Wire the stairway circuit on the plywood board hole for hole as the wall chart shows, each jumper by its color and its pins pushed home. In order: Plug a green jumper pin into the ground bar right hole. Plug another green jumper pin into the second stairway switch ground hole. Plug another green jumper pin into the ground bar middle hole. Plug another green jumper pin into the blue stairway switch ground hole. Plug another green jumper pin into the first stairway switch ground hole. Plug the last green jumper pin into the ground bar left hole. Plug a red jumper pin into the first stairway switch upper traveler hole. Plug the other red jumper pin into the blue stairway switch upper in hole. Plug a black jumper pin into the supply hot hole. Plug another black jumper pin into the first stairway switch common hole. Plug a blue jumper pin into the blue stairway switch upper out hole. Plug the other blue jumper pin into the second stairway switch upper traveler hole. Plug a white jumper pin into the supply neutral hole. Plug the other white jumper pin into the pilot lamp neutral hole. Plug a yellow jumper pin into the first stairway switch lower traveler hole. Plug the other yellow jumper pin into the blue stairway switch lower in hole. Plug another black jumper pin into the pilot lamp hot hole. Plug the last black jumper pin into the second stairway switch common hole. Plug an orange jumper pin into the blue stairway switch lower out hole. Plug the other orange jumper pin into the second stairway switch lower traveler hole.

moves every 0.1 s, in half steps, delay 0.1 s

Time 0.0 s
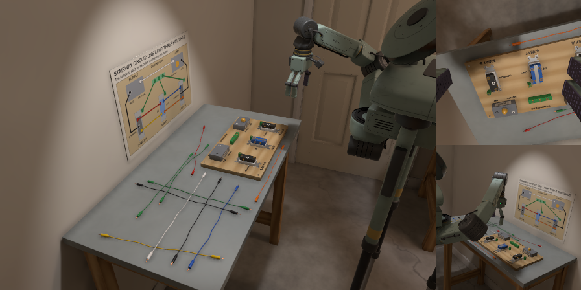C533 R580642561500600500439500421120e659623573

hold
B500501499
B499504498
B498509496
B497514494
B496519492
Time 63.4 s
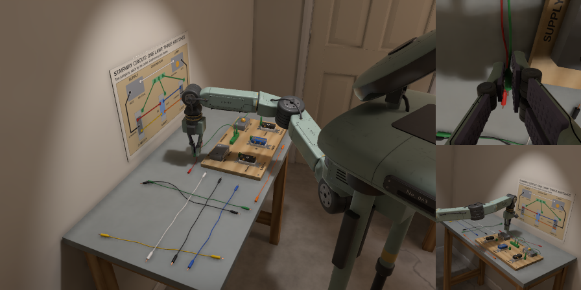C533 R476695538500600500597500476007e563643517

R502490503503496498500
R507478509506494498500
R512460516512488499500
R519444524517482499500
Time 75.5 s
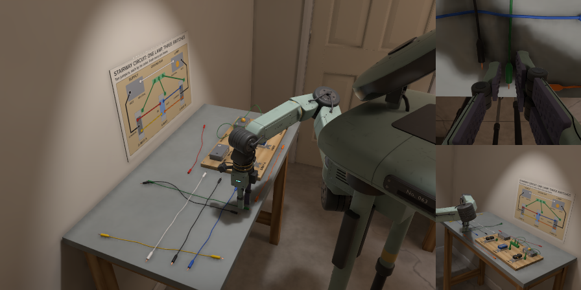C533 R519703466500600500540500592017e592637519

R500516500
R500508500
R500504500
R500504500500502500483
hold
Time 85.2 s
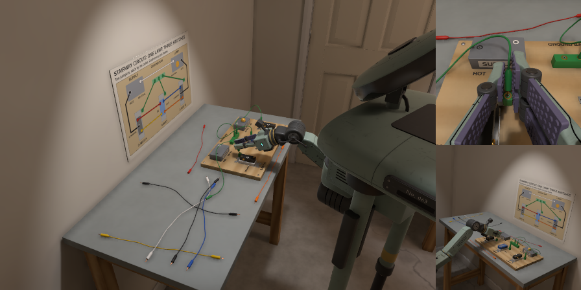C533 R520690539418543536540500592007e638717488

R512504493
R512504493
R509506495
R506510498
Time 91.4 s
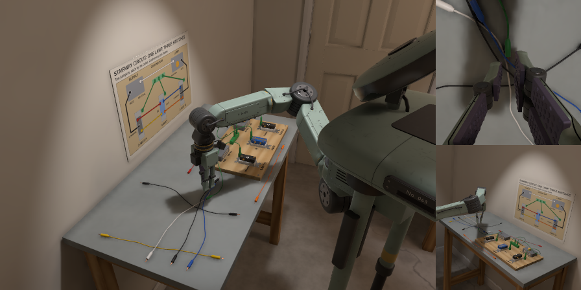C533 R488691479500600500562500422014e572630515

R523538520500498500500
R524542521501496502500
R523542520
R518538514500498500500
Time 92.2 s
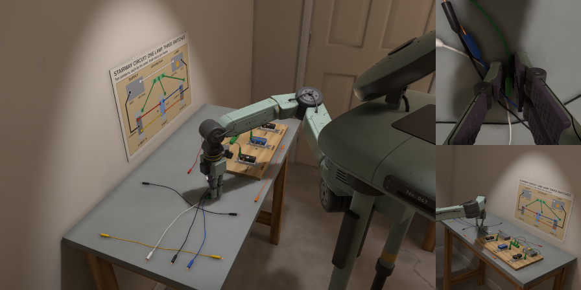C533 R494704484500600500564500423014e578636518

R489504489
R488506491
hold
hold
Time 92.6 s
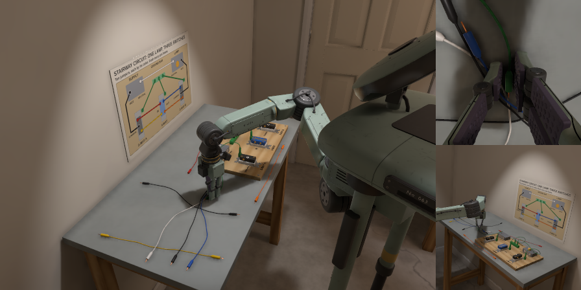C533 R492705483500600500564500423014e575636518

R498506497
hold
hold
hold
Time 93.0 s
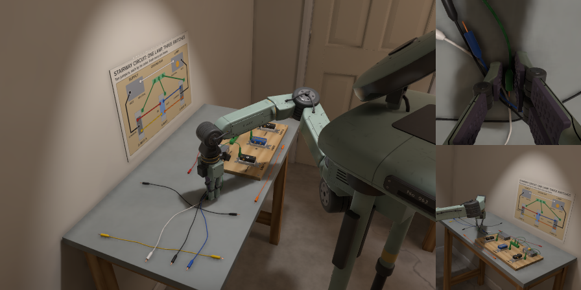C533 R492705483500600501564501423014e575635518

hold
R499506498499500498486
hold
hold
hold
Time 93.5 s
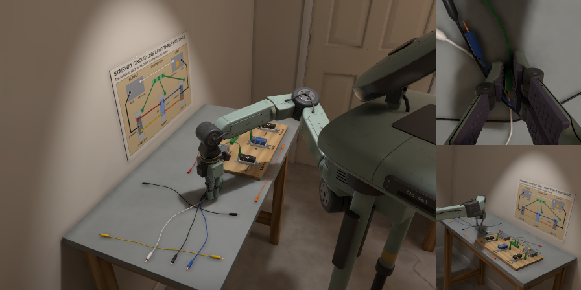C533 R492705483500600501564501423008e575635518

hold
R500504497
hold
hold
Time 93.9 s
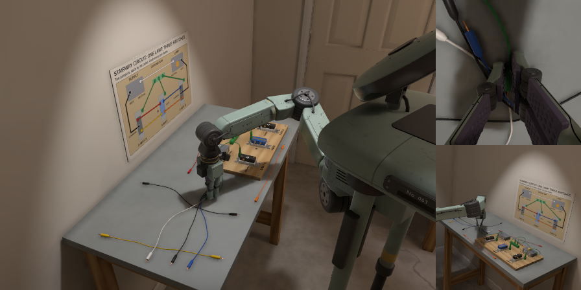C533 R492705483500600501564501423007e575635518

hold
R500494497
R502482496
R500466497e504492499
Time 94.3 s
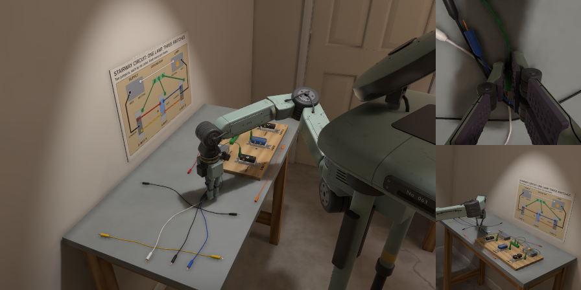C533 R492703482500600500564500423007e575635517

R500456500
R500460500500500500500
R500470500
R500484500
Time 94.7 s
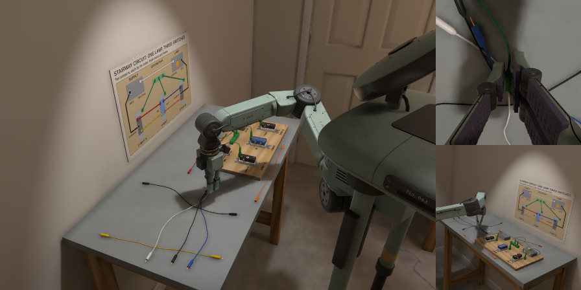C533 R492696482500600500564500423007e576633517

hold
hold
hold
hold
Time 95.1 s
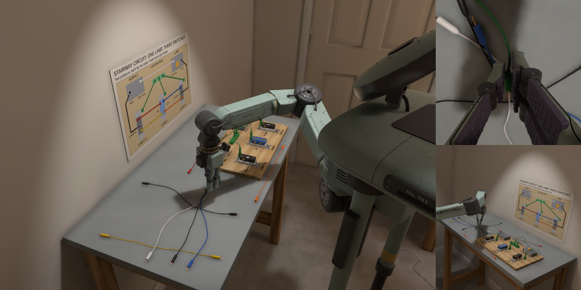C533 R492695482500600500564500423007e576632516

hold
hold
hold
hold
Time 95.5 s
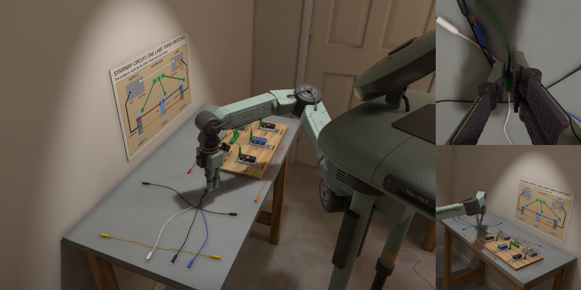C533 R492695482500600500564500423007e576632516

hold
hold
hold
hold
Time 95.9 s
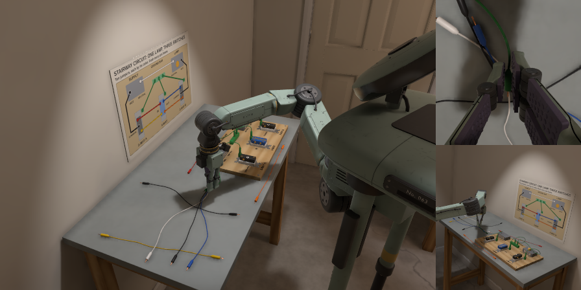C533 R492695482500600500564500423007e576632516

hold
hold
hold
hold
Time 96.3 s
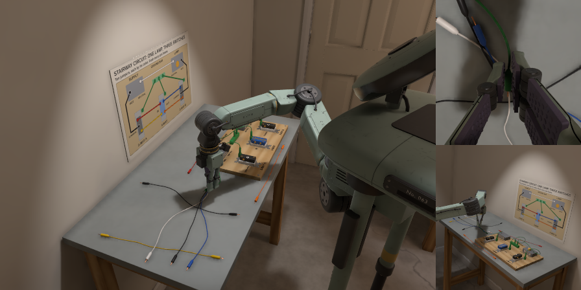C533 R492695482500600500564500423007e576632516

R502490509502496499500
R505476516505490496500
R508456527508480491500
R512440539513472487500
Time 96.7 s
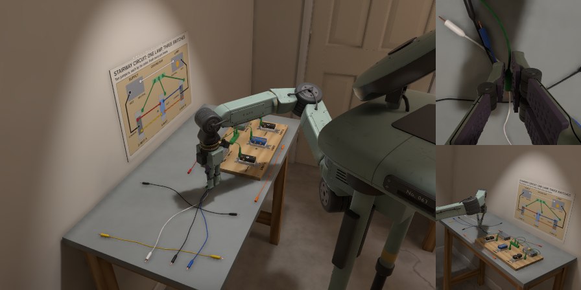C533 R493690485503600503569500428007e576629515

R516426553519464485500
R522422564520460484500
R525424577523458484500
R526434584524458486500e523476490
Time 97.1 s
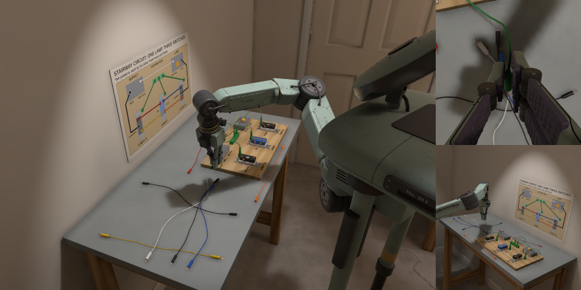C533 R497674498510598519587501450007e578622512

R529444592527458489500
R530450596528458491500
R531450601528458493500
R529450599528458493500
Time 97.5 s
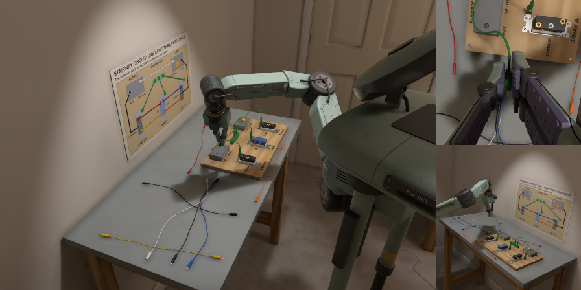C533 R503663518508592539598501479007e587618511

R529450599528456496500e565514508
R525454597527458499500e566536516
R519468599528458503500e570540514
R511482598528458503500
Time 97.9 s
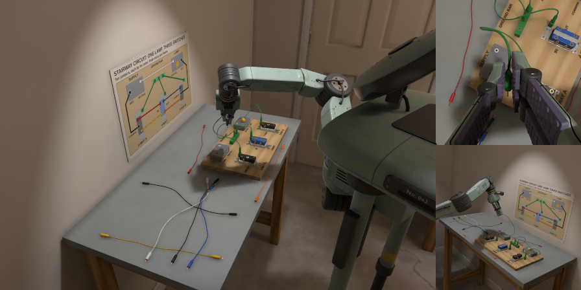C533 R509654539494582556600501510007e600623513

R500502597529458505500
R490520597527458509500
R481538596527456512500
R481548586526456513500
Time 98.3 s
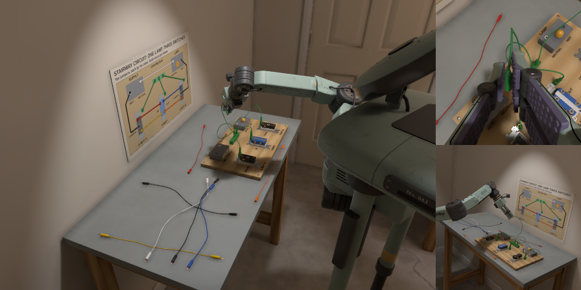C533 R507656559471569566592500540007e613634515

R491560566524456514500
R505570545524456517500
R520580520520458520500
R530580497516462518500
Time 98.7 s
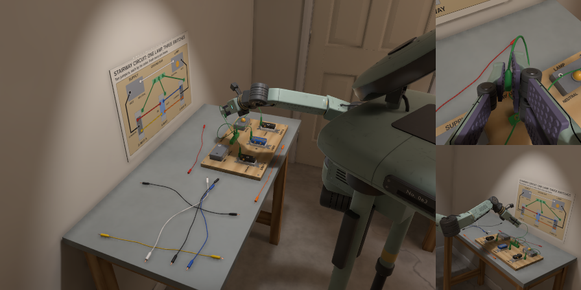C533 R508670570445554564576500565007e629655514

R527576486514470514500
R523566487509478511500
R514554492505486506500
R506538495
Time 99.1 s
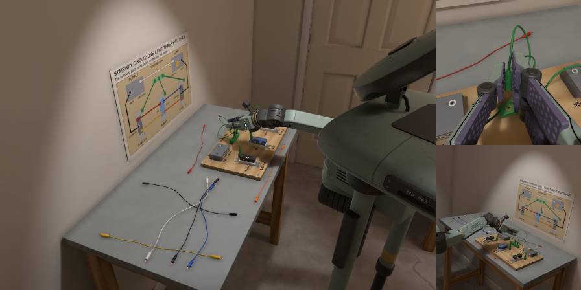C533 R513684568431544557563500577007e641673507

R500526497500498500500
R500516500
hold
hold
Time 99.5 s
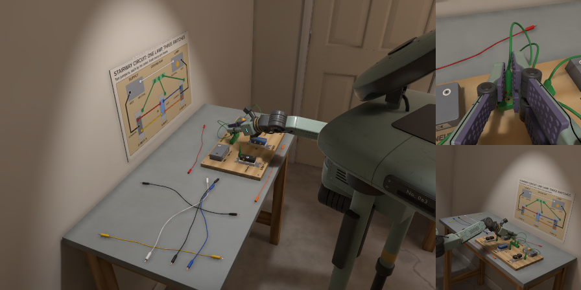C533 R513688567430544556563500578007e641675506

hold
R503504500
R503508500
R501512502
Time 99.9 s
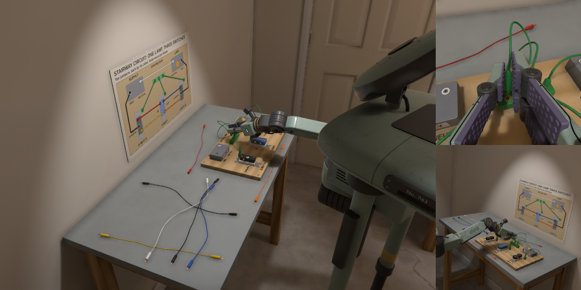C533 R514689567430544556563500578007e642676506

R497512502
R497510502e498500501
R496508501
R498506501
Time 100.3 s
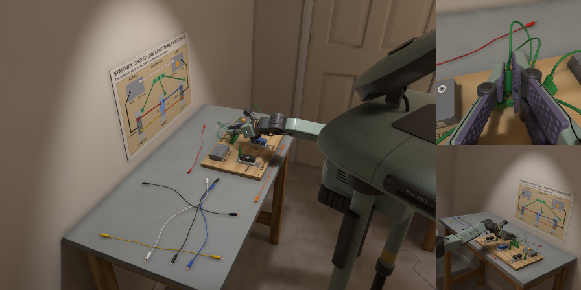C533 R513691568430544556563500578007e641676506

R498508501
hold
hold
hold
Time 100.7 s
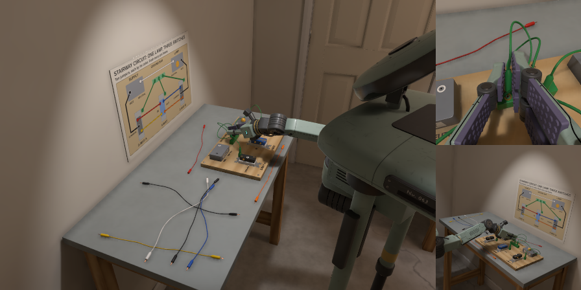C533 R513691568430544556563500578007e641677506

R502506499
R505506496
R508504494
R509504493
R508504491
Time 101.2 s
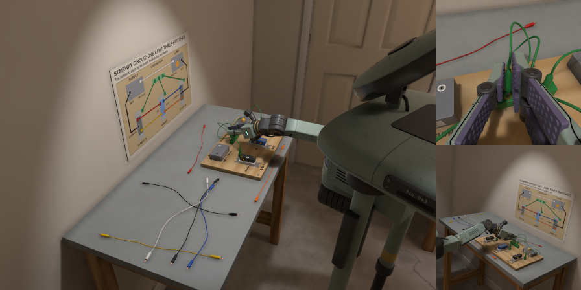C533 R514691567430543557563500578007e642678505

R510506490
R511506491
R509508493
R506510495
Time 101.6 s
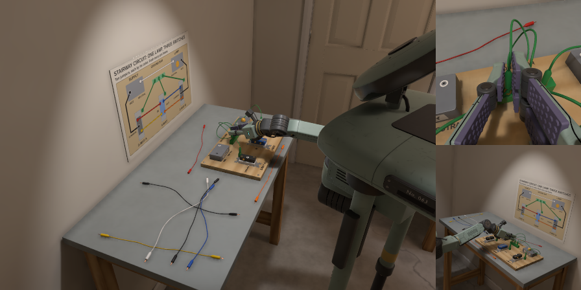C533 R515690566430543557563500578007e644678504

R505516496
R503520498
R503526498
R500528500
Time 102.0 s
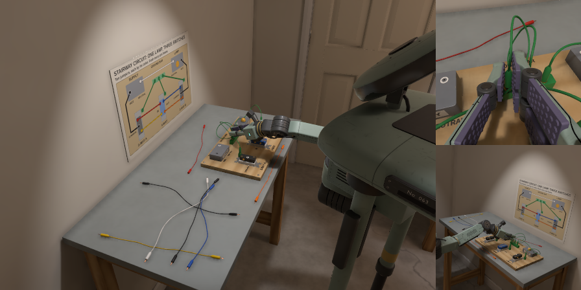C533 R516691566429542557563499578007e644680503

R498528501
hold
hold
R498520501
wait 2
R500512500
R500504500495500497510
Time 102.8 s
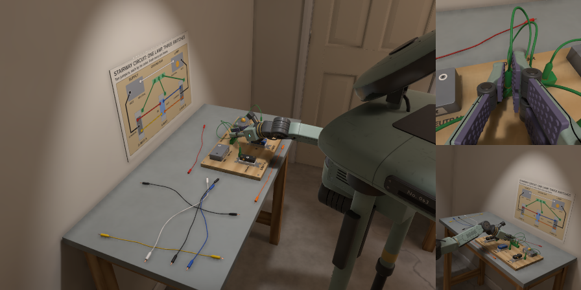C533 R516692566429542557563499578007e644680503

R500502500496500498506
hold
hold
R502498499
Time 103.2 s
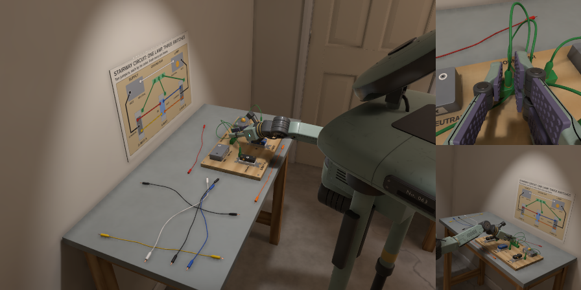C533 R516693566430544556563500578014e644679503

R505498496
R509494493
R517488486e519484488
R524484481499500498503
